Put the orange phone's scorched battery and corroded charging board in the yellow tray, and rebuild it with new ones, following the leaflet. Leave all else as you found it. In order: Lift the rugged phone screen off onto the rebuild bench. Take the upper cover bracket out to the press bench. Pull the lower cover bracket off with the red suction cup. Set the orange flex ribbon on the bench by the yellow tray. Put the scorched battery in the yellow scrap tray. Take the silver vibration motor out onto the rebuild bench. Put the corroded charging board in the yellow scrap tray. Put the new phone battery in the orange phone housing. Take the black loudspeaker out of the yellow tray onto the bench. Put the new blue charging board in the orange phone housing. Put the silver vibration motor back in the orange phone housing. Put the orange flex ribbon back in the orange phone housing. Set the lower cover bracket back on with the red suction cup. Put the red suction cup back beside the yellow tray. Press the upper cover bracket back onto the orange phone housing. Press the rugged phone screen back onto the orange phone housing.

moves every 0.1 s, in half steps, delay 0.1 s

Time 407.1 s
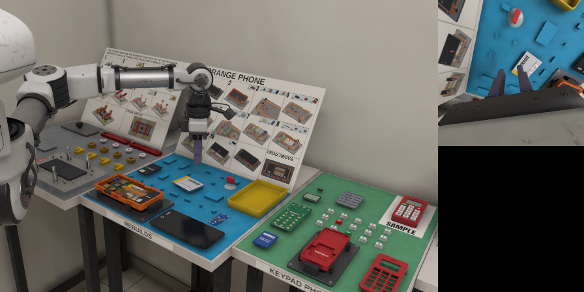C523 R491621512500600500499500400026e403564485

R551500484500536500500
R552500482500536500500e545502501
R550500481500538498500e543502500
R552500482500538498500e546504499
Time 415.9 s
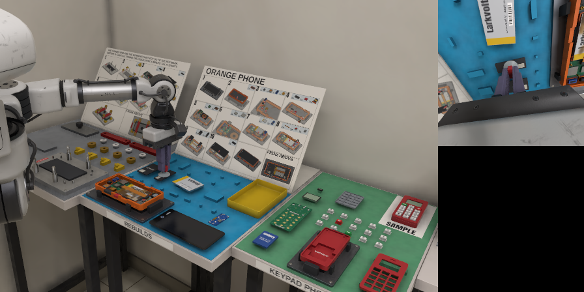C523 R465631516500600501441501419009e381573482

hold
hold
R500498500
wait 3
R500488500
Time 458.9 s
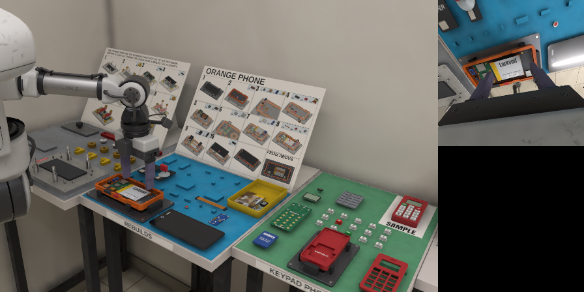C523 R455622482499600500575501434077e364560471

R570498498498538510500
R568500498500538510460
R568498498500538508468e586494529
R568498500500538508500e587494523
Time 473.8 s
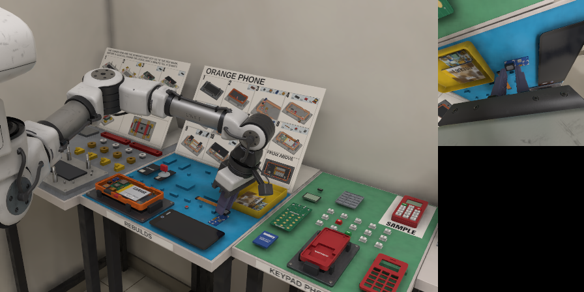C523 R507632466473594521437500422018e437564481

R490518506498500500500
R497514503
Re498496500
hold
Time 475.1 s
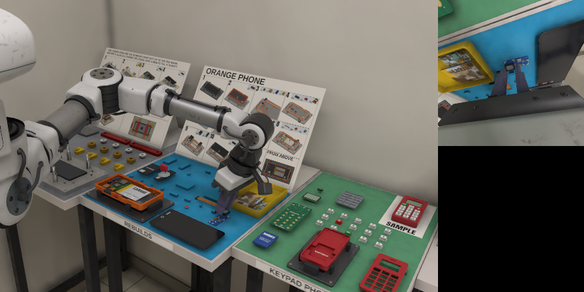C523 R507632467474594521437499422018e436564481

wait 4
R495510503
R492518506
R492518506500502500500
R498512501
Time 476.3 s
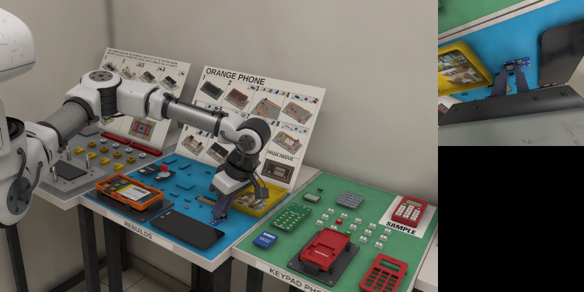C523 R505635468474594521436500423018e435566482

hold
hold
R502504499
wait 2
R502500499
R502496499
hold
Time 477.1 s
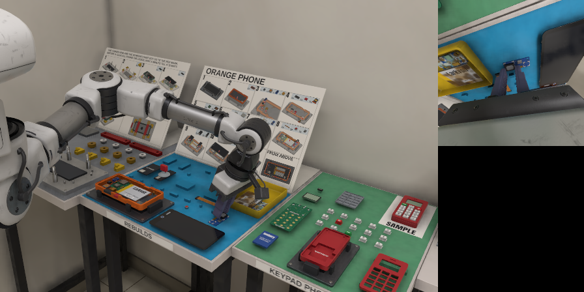C523 R505635467474594521436499423018e435566482

R500496500
hold
hold
hold
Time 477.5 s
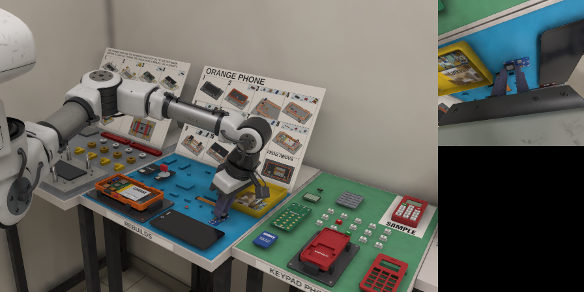C523 R506634467474594521436499423018e435566482

hold
hold
R500504500
R500508500
R500508500
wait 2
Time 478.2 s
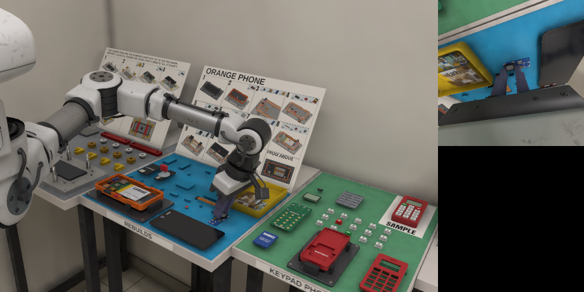C523 R505635467474594521436499423018e435566482

hold
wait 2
R502502500500500500505
hold
hold
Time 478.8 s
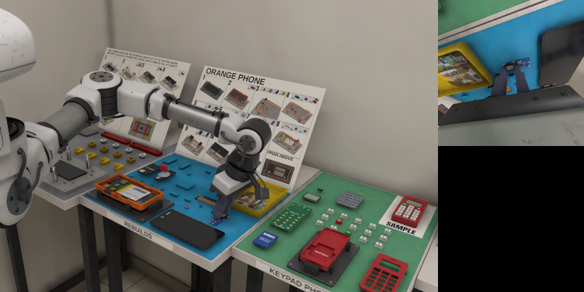C523 R505635467474594521436499423018e436566482

R500502500
hold
hold
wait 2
R500492500
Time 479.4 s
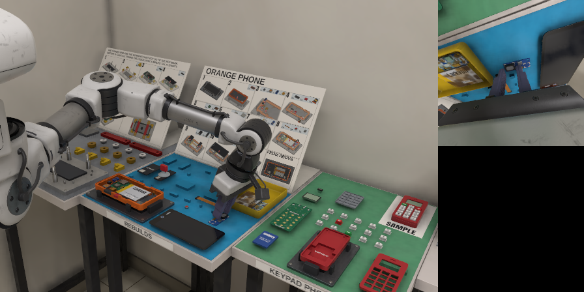C523 R506635467474594521436499423023e436566482

R499482498
R495478486499500498500e490484500
R492480475495500495484e485484501
R489488469494500492500
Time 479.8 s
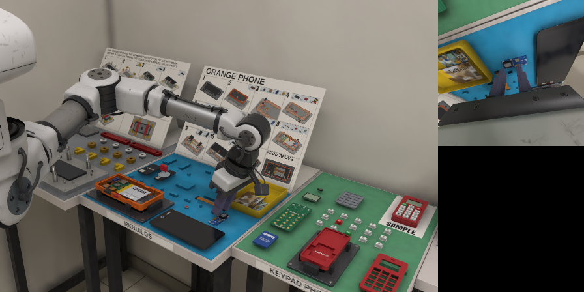C523 R505632466475595520436500423023e435564482

R488494472496500493500
R492500482497500497500
hold
hold
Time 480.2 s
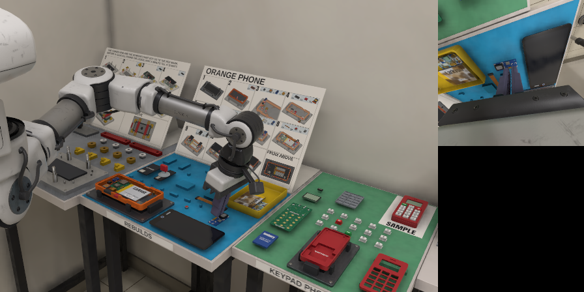C523 R503631461479596517436500423005e432564482

hold
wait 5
R495508503
R490516508
R487520509
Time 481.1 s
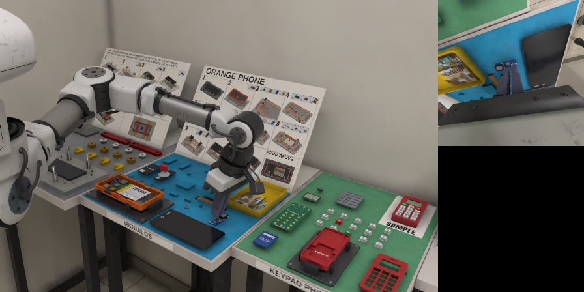C523 R503631461478596517436500423005e431564482

R490518508500498498500
hold
R498504501500500500500
hold
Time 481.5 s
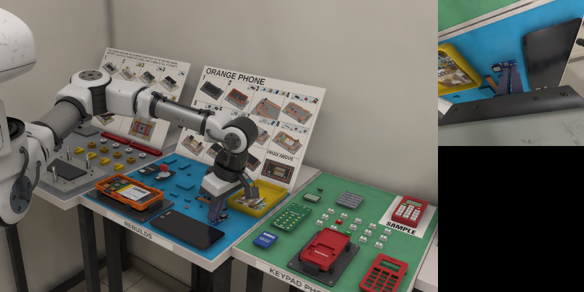C523 R501635462479596517437500422005e429566483

hold
R500502500
R500506500
R500510500
R500508500
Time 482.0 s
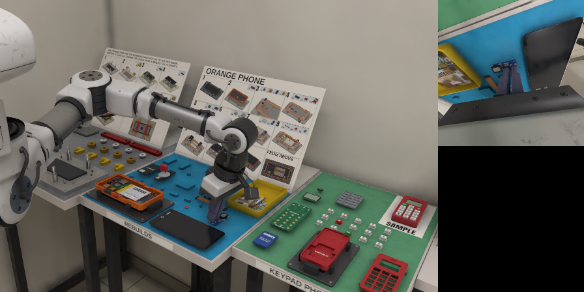C523 R501635463479596517437500423005e429566483

R500504500
hold
hold
R500504500500500500495
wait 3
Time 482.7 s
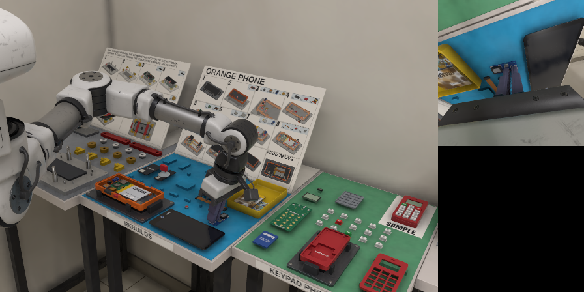C523 R501636463479596517437500423005e429567483

hold
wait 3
R500480500
R500454500e495472495
R496434501e489462493
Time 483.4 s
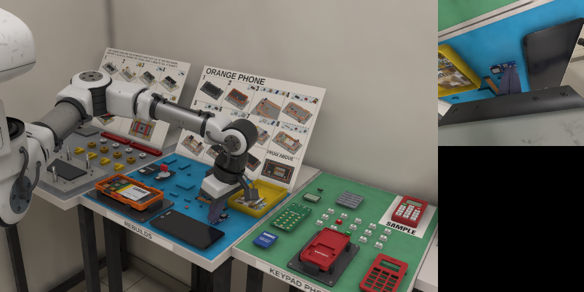C523 R501635462479596517437500423000e429566483

R487432503e481464495
R460448513e454474501
R429470520500498500500e425480504
R407488527500496500500e402488505
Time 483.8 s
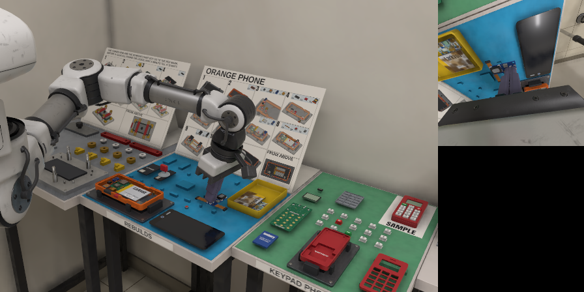C523 R497622463479596517437500423000e424559483

R397496527500496502500e393494501
R394500528500496502500e386498495
R394502530500496502500e388500487
R401506527500496500500e391504482
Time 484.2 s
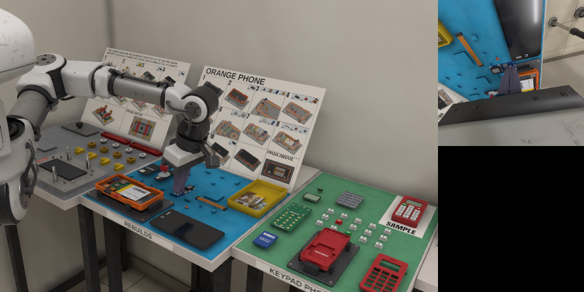C523 R477620469479596517439500421000e402558483

R412516524e402512480
R440528516500498502500e439516487
R471536507500498502500e476514496
R493526502e498510501
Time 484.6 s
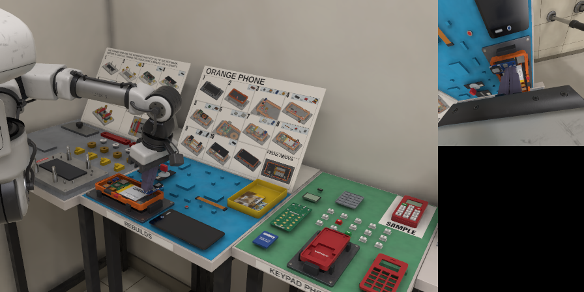C523 R459623474478596516440500420000e383560479

R498510501
hold
R500500500
hold
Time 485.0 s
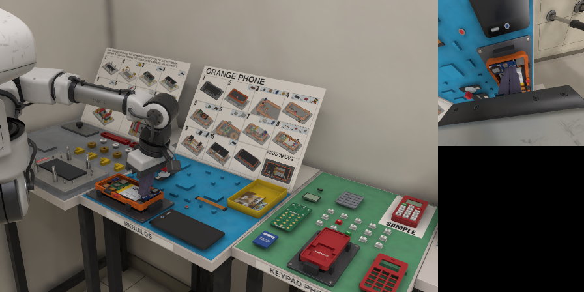C523 R458627474478596516441500419000e382561479

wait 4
R500504500
R500508500
R500510500
R500508500
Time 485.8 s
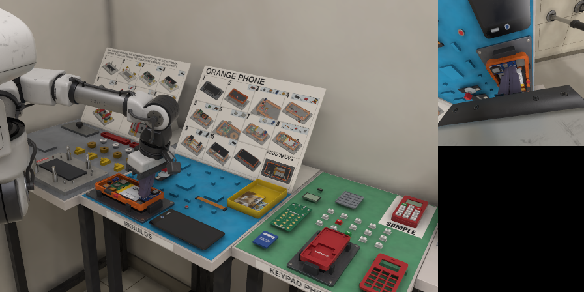C523 R458628474478596516441500419000e382561480

hold
R500502500
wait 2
R500506500
R500512500
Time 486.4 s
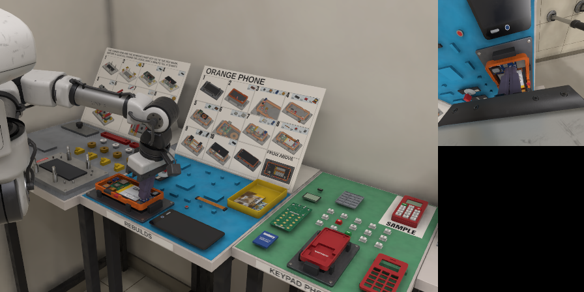C523 R458629474478596516441500419000e382562480

hold
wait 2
R501502502500500500510
R501502502500500500508
hold
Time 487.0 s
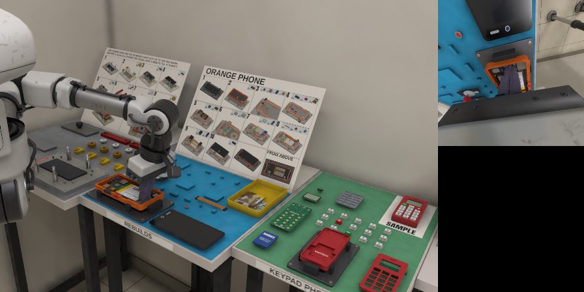C523 R458630474478596516441500419000e383563480

R501502502
R501502502
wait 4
R500490500
R502478500
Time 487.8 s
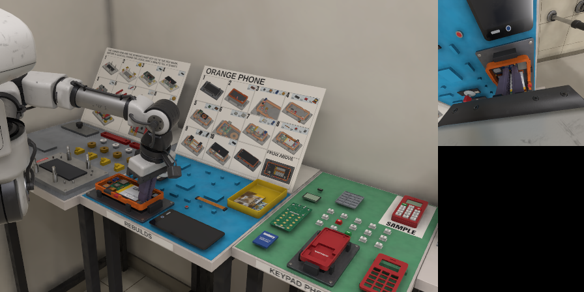C523 R458630475478596516441500419006e383563480

R512464501
R526456502499500498510
R556468505495500495500e541490510
R583488506494500490500e562502517
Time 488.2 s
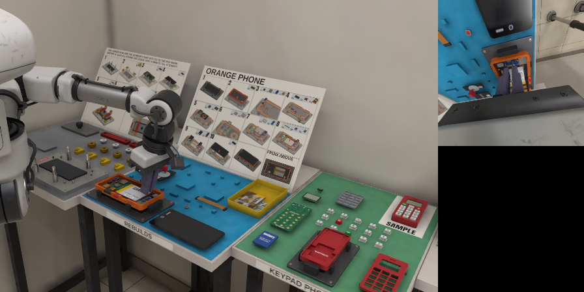C523 R461624475478596516441500419006e384560480

R595502507492500490500e573512520
R589510507494500490500e570518517
R563530505496500493500e546524513
R534548502
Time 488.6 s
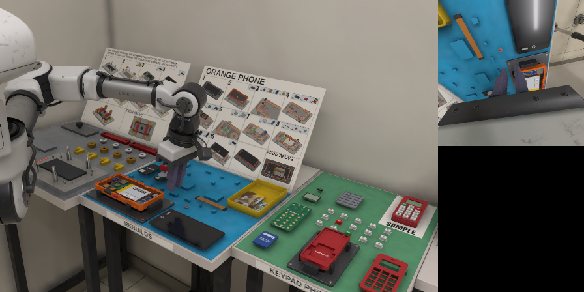C523 R479623476484598511441499419016e398562484

R512552501
R504540501
R500522500
hold
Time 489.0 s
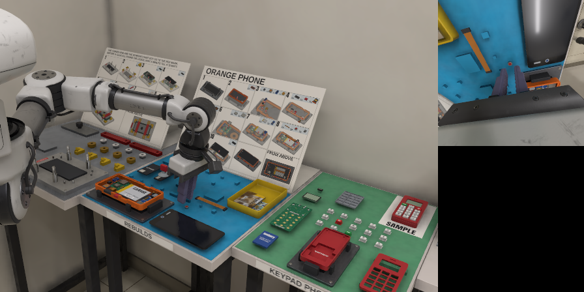C523 R483632477486598510441500419016e402568485

hold
hold
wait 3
R500512500
R500520500500500500497
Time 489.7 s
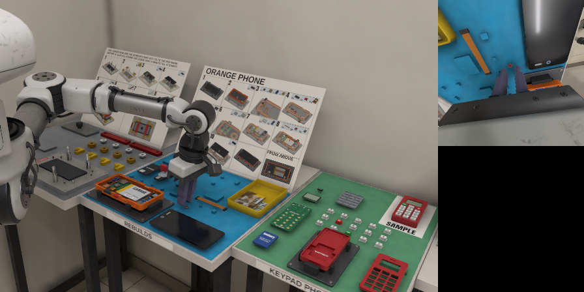C523 R483633477486598510441500419016e402568485

R500516500
hold
hold
R500500500500500500497
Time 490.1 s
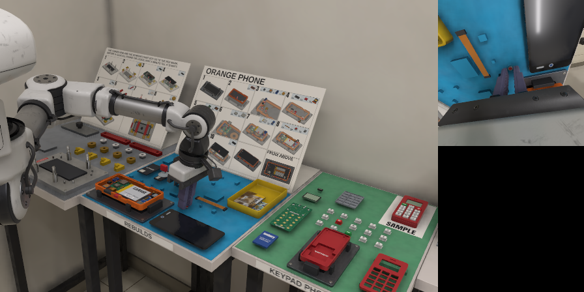C523 R483636477486598510441500419013e402570486

hold
R500500500500500500497
hold
hold
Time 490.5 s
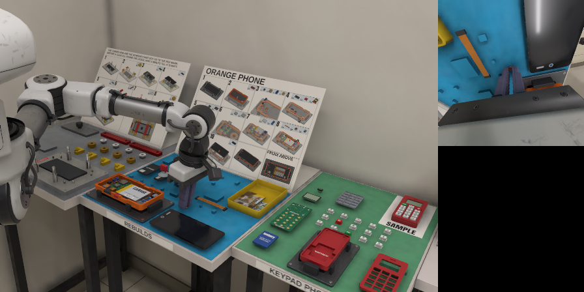C523 R483636477486598510441500419008e402570486

R500476500
R498450500e495470495
R492432498e490460491
R480434497e478466490
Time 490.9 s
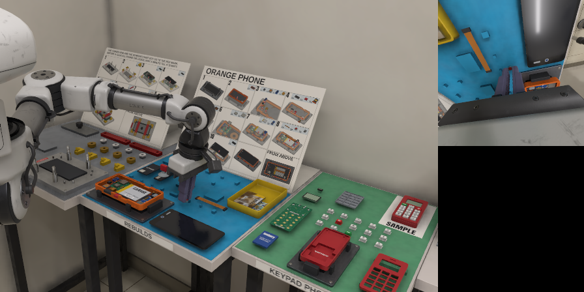C523 R483629477486599510441500419008e402567485

R450456492497500503500e453478489
R417480486495500505500e426490484
R399496484495500505500e406500479
R403506485495500503500e407506475
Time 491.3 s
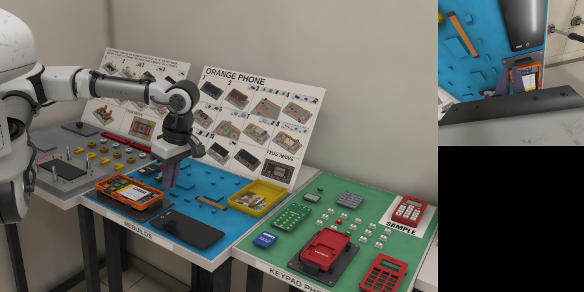C523 R471621475484598508441497419008e393562483

R433522488495500503500e434512482
R465532493
R486526497
hold
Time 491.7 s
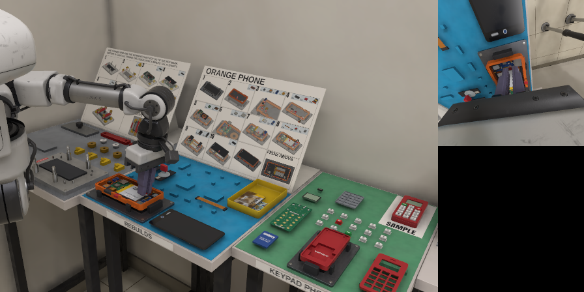C523 R458626473483598506441495420008e379564479

hold
hold
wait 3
R497510503
R492518506
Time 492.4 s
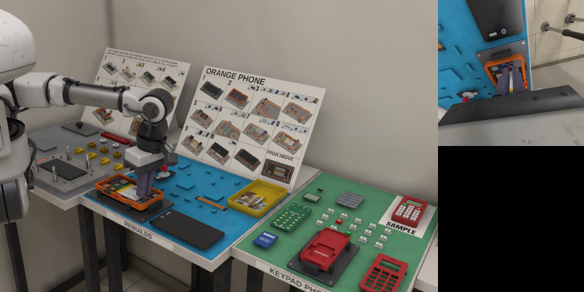C523 R458626472483598506441494420008e378565479

R493520504
R498514501
R500508500
hold
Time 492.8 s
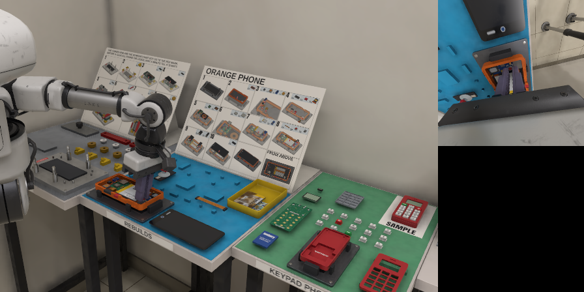C523 R457630473483598506441494420008e377567479

hold
R500502500500500500507
hold
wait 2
R500502500
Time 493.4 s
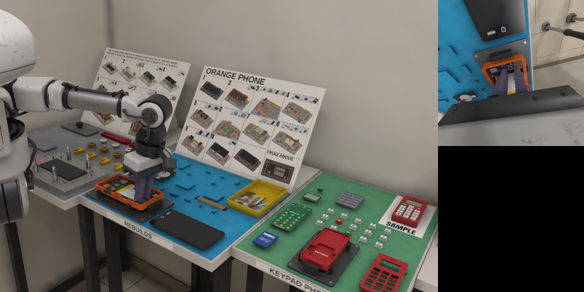C523 R457630473483598506441494420015e377567479

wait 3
R500490500
R502476500500498500500
R508462502502490500500
R518458502501480502540
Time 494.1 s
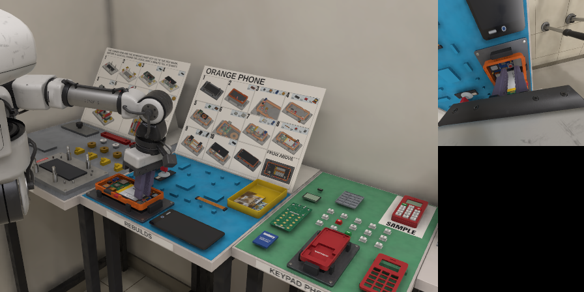C523 R457627473483598506442494419015e377566479

R528468505500470502540e534472506
R531482508500464502540
R534494506501462502540
R535498507501462504540
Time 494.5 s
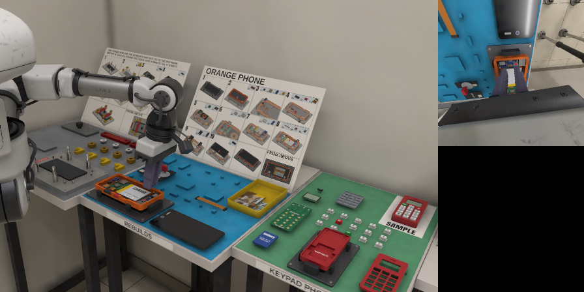C523 R463621474481598502461494408019e383561480

R535500507501462502540
R535500507501462502540
R535500507501462502540e538490505
R535500507501462502540e536492505
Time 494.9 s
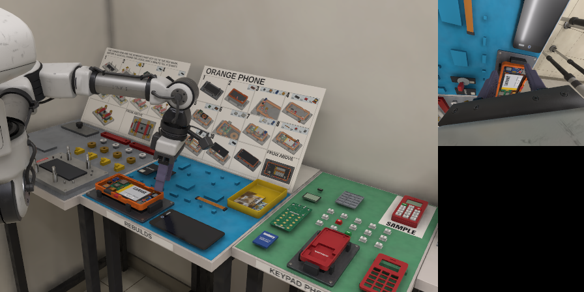C523 R470621476478598497488495401059e392560482

R535500507501462502535e534494504
R535500507500462502500e534496504
R537500507500462502500
R537500507501460502500
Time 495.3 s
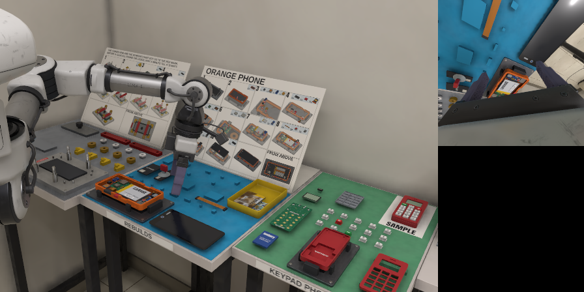C523 R478621477478597492516495401101e399559483

R535500507501460502500
R535498507501462502500
R535500508501462502500
R537500507501462502500e531494499
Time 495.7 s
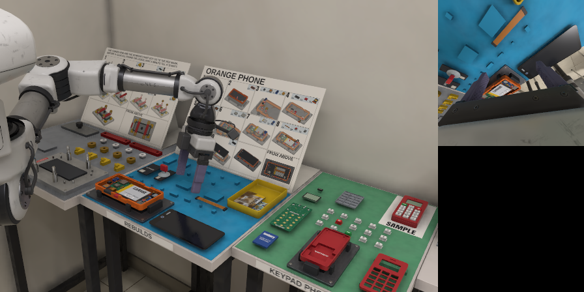C523 R485621479479597487543497410101e406559483

R537500507501462502500e529494499
R537500507501462502500e529496499
R537504507500462502500e527504500
R535510507500464502500e527504500
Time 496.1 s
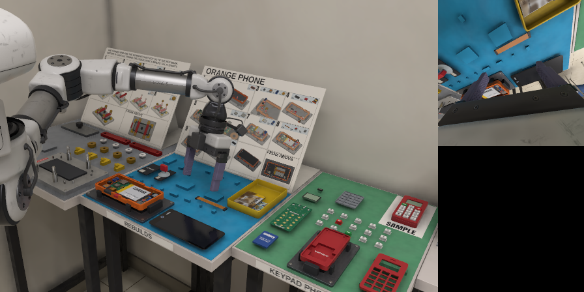C523 R493621480482597482566499425101e413558483

R530530505501470502500
R524548504502476500500
R514554503500486500500
R503546503
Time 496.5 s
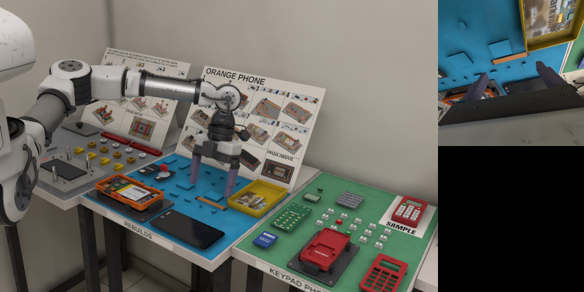C523 R499628481485597479580500440101e418561484

R500528500
hold
hold
hold
hold
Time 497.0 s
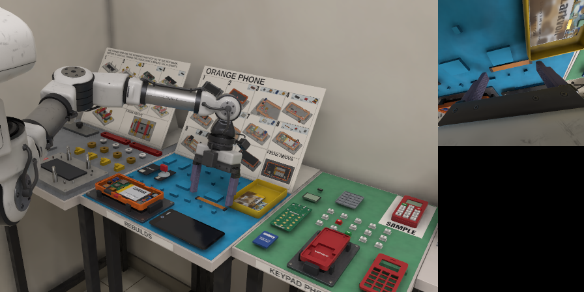C523 R499633481485597479580500440101e418564485

hold
hold
R500512500
R500524500500500500483
R500520500e502504500
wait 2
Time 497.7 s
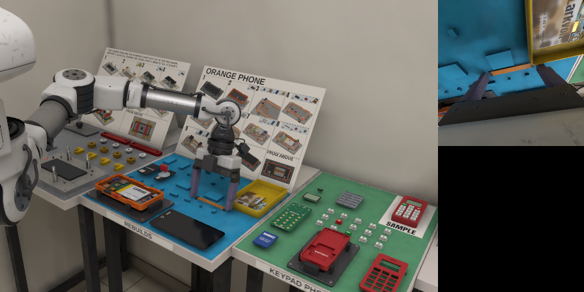C523 R499636481485597479580500440101e418566485

hold
hold
hold
hold
R500490500
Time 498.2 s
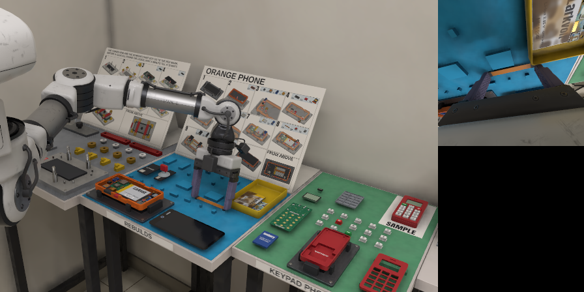C523 R499636481485597479580500440094e419565485

R500476500
R500456500
R496440499
R482436500e480462491
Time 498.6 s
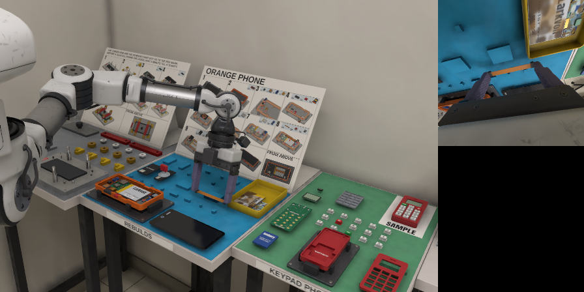C523 R499630481485597479580500440094e418563484

R461444501
R430466502
R405486502
R390500502e394486487
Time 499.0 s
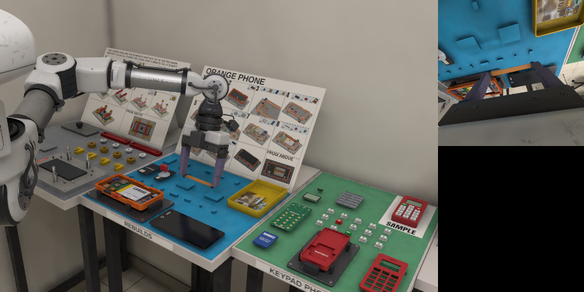C523 R488620481485597479580500440094e410557483

R388502502e394486480
R387502501e395490475
R390502502e398494469
R399510502
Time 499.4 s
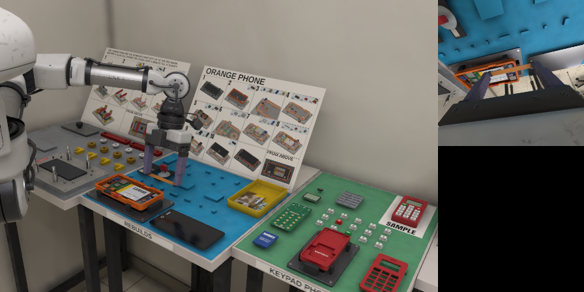C523 R465620482485597479580499440094e388555479

R415522502
R448532502
R477536501
R494526501
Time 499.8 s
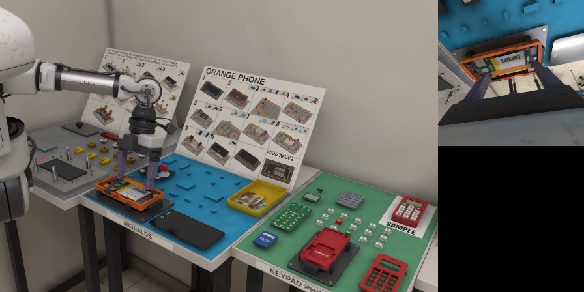C523 R450625482485597479580499440094e372556474

hold
hold
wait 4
R502508500
R502516500
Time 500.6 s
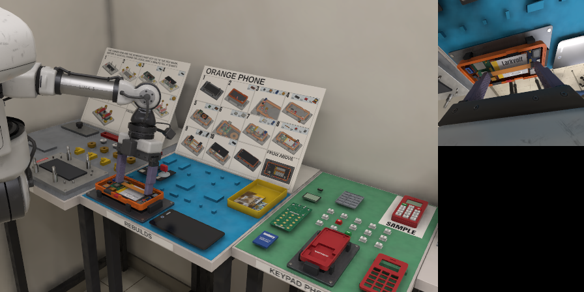C523 R450627482485597479580499440094e371558474

R502522500e503504503
R500520500
hold
hold
